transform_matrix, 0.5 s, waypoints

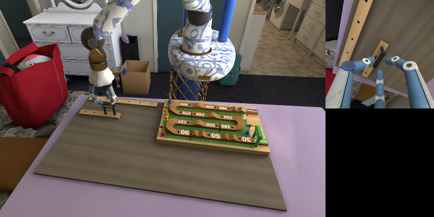R 403 -370 102, 0 0 -100, 100 -8 0, 30, tips 0 -23 147, 19 12 146, -20 12 147. Base. Camera 1018 -97 594, -76 -5 -65, -7 100 0
matrix: 0.076 0.997 -0.003 0.403 0.997 -0.076 -0.004 -0.370 -0.004 -0.003 -1.000 0.102; gripper: 0.030; thumb: 0.000 -0.023 0.147; index: 0.019 0.012 0.146; middle: -0.020 0.012 0.147
base: 0.000 0.000 0.000

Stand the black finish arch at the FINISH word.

matrix: 0.075 0.997 0.003 0.404 0.997 -0.075 -0.001 -0.369 -0.001 0.003 -1.000 0.082; thumb: 0.000 -0.024 0.146; index: 0.020 0.012 0.146
